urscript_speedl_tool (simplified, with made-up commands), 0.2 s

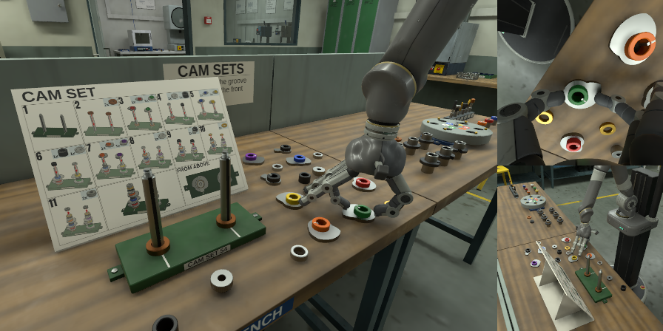R 260 346 514, -1 100 0, -94 -1 33, 48, tips 0 -37 158, 30 124 157, 0 34 160, -30 122 159. Camera 362, 1 43 90, 100 -3 0

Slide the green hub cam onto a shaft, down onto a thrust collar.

speedl(in_tool([0.000, 0.000, 0.034, 0.00, 0.00, 0.00]), a=5)
rq_move(174)
set_thumb([0.000, 0.000, 0.000])
set_index([0.000, 0.000, 0.000])
set_middle([0.000, 0.000, 0.000])
set_ring([0.000, 0.000, 0.000])
